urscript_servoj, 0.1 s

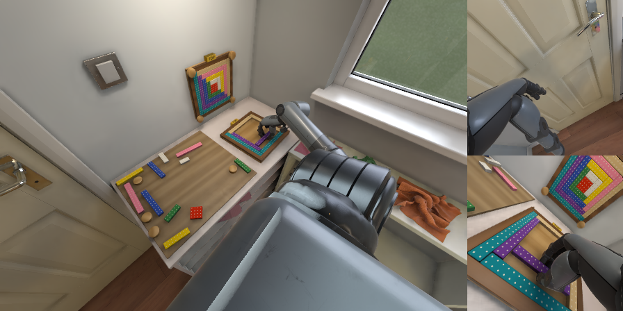R joints -21 43 31 91 66 -60 -32, 374 -640 27, 1 -1 -100, 100 1 1, 18, tips 17 31 123, 25 65 124, 6 64 124, -14 42 57. L joints 1 45 24 118 49 -90 5, 495 472 236, 0 0 -100, -100 0 0, 96, tips 17 13 122, 29 -106 123, 6 -107 125, -18 -107 121. Torso joints 689. Base. Head -50 51. Camera 99 -59 638, 40 -49 -78, -77 -64 0
servoj([-0.3596, 0.7552, 0.5342, 1.5896, 1.1576, -1.0502, -0.5635]) # right
rq_move(208) # right
set_thumb([0.017, 0.031, 0.123]) # right
set_index([0.025, 0.065, 0.124]) # right
set_middle([0.006, 0.064, 0.124]) # right
set_ring([-0.014, 0.042, 0.057]) # right
servoj([0.0148, 0.7897, 0.4123, 2.0675, 0.8637, -1.5685, 0.0940]) # left
rq_move(0) # left
set_thumb([0.017, 0.013, 0.122]) # left
set_index([0.029, -0.106, 0.123]) # left
set_middle([0.006, -0.107, 0.125]) # left
set_ring([-0.018, -0.107, 0.121]) # left
set_torso([0.689])
set_base([0.000, 0.000, 0.0000])
set_head([-0.8775, 0.8881])

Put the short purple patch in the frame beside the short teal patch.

servoj([-0.3580, 0.7545, 0.5328, 1.5865, 1.1573, -1.0486, -0.5656]) # right
rq_move(205) # right
set_thumb([0.017, 0.030, 0.123]) # right
set_index([0.025, 0.067, 0.124]) # right
set_middle([0.006, 0.065, 0.125]) # right
set_ring([-0.013, 0.042, 0.057]) # right
set_base([0.000, 0.000, -0.0001])
set_head([-0.8758, 0.8881])
